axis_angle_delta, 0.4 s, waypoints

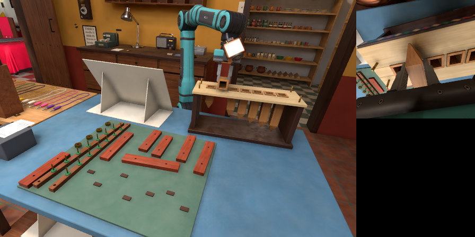R 520 127 1013, 19 -4 -98, 20 98 -1, 33. Base. Camera 1351 -55 1248, -88 -1 -47, -3 100 4

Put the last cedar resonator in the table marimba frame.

position: 0.1 0.0 -0.8; rotation: 0.09 -1.00 0.04 0.1; gripper: 2.8
